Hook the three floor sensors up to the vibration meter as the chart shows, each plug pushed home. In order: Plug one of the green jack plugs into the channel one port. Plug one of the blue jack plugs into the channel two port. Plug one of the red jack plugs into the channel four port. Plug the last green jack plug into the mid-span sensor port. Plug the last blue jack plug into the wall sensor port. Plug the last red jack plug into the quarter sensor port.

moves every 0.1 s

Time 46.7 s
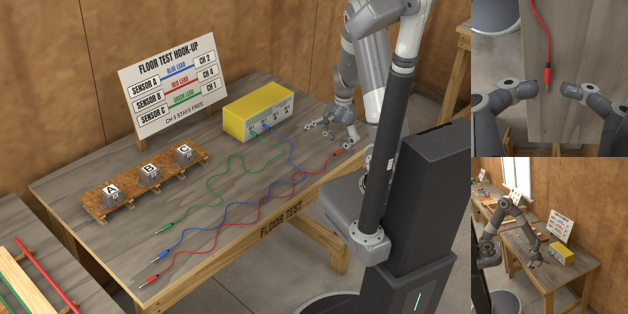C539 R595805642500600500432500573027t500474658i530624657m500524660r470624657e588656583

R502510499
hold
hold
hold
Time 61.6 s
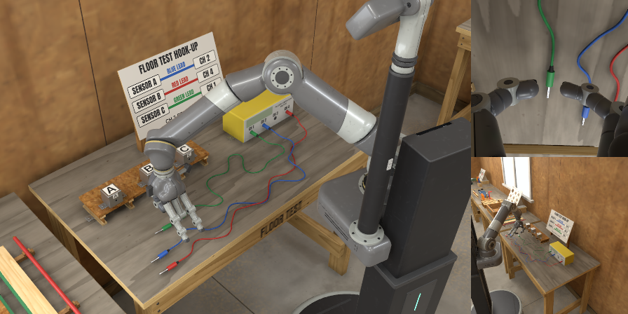C539 R451806552500600500568500426027t500474658i530622659m500524660r470625657e534684561

hold
R500510497500502500500
R499520495500504500500
R499525496500504500500
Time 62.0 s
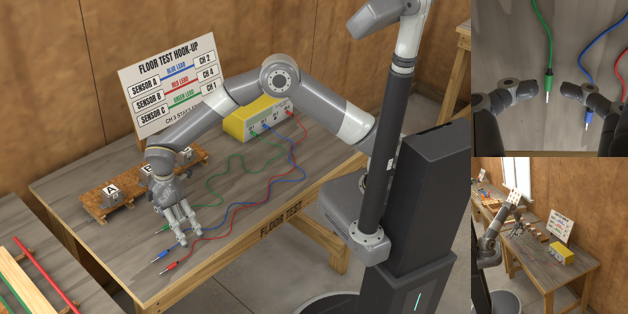C539 R450812551500600500565500424027t500474658i530622659m500524660r470625657e532686561

R500522498t500504500i500502498m500496500
R501517499t500505500m500495500
R500511500m500495500
R500505500t500504500i500503497m500495500
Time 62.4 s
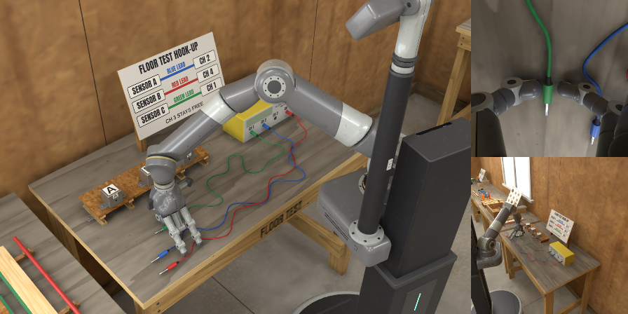C539 R450819551500600500564500423018t500478658i530621660m500520660r470625657e529691561

Rt500503500m500495500
Rt500503500m500495500
Rt500503500m500495500
Rt500504500m500495500
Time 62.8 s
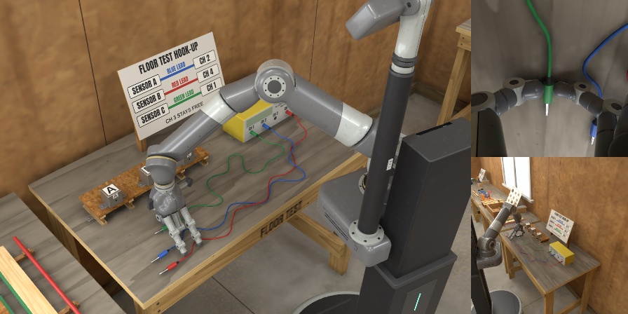C539 R450819551500600500564500423011t500481658i530621660m500515660r470625657e529691561

Rt500499500m500499500
Rt500505497i500502498m500491495r500498502
Rt500511493i500498501m500482488r500495505
R500499501t500516490i500495504m500476483r500491508
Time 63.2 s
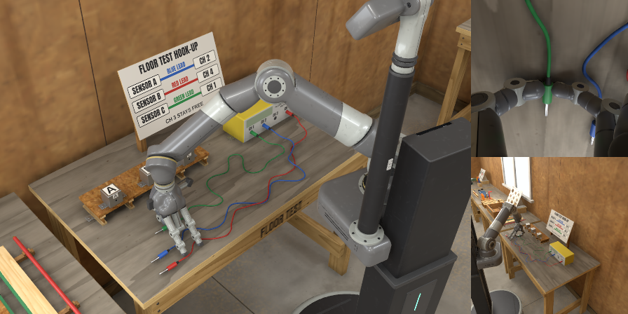C539 R450819551500600500564500423007t500482657i530619662m500512659r470622660e529691561

R500488501500501500500t500515491i500492506m500477485r500491507
R501478503500502500500t500516491i500492506m500476485r500492506
R505475508498508499500t500515492i500495503r500492506
R510477516497515498500r500492505
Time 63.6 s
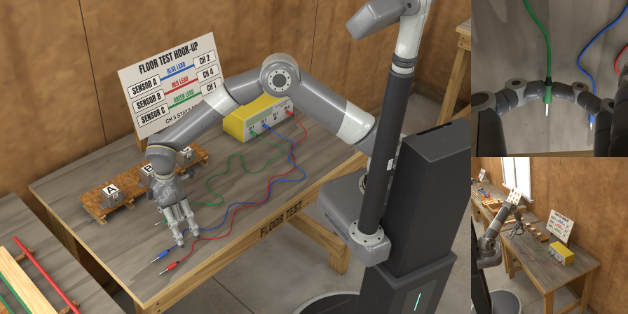C539 R452810553501600498557498418006t500483657i530606672m500512659r470612667e532686562

R514480525496522498500i500501499r500492505
R517482530494527497500
R520484533493529497500t500515491r500494504
R520486533493530498500r500494503
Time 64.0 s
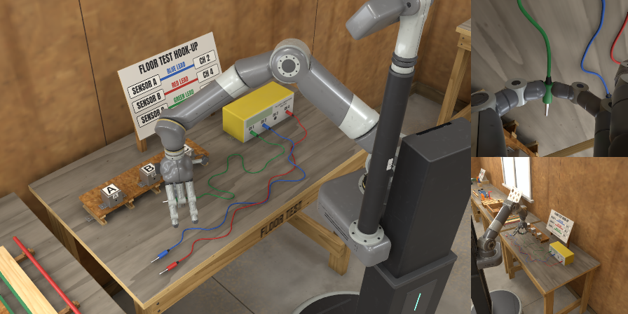C539 R459802566502599489519489402006t500483657i530603673m500512659r470604672e539680569

R521489533493530499500
R521491533492530500500
R521493533492529501500i500505497r500497501e522487515
R521495533493529501500r500496502e522487513
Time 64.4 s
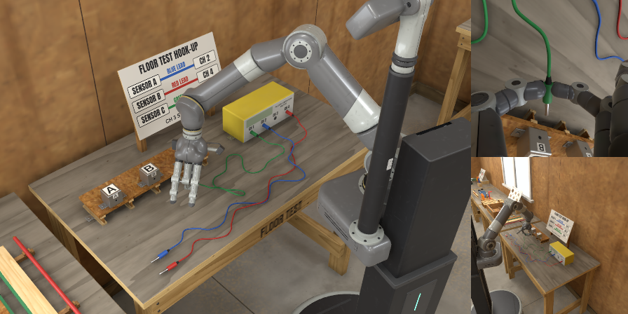C539 R468799581493597479474478406006t500483657i530604673m500512659r470598675e549673577

R521498532494530502500
R520500532494529503500
R518501530494526503500
R514502526496522503500
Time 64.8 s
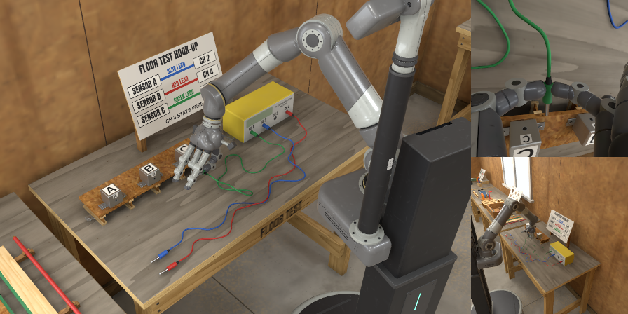C539 R476799594480595476438468428006t500483657i530608671m500512659r470596676e559669583

R503507523498514503500
R494511520499507502500
R494509513499503500500
hold
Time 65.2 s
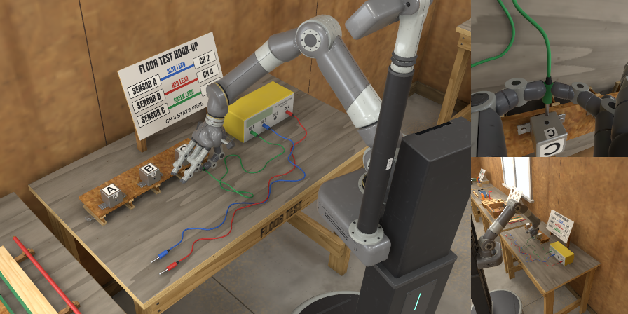C539 R475802602475594476432466436006t500483657i530608670m500512659r470596676e560672588

hold
R500499499
hold
R500500500
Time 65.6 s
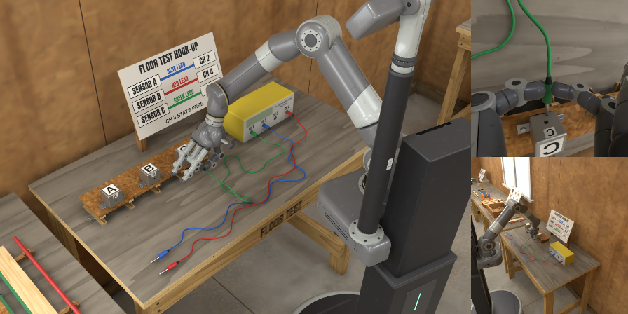C539 R475802601475594476432466435006t500483657i530608670m500512659r470596676e560672588

hold
hold
R497500503
R494500506
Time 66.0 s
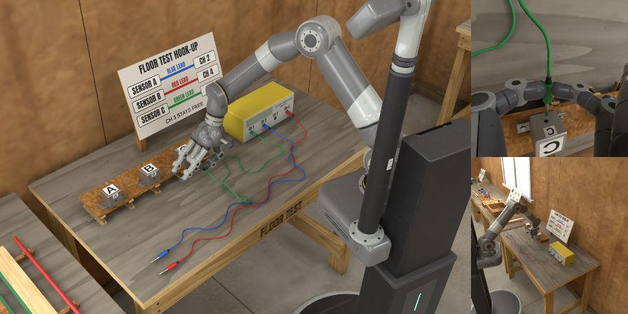C539 R474802602475594476432466435006t500483657i530608670m500512659r470596676e559672588

R493500507
R493500507
R493499507
R493499508
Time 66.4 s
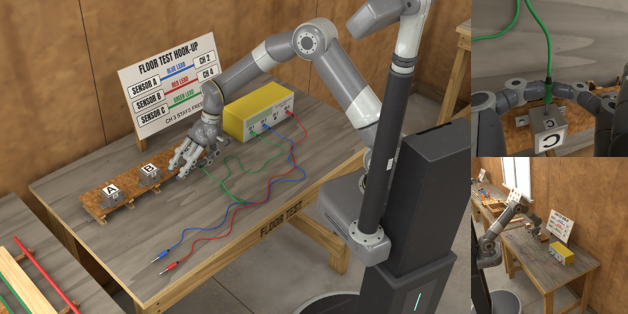C539 R471802605475594476432466435006t500483657i530608670m500512659r470596676e558674589

R493500508
R494500507
R493499509
R492499510
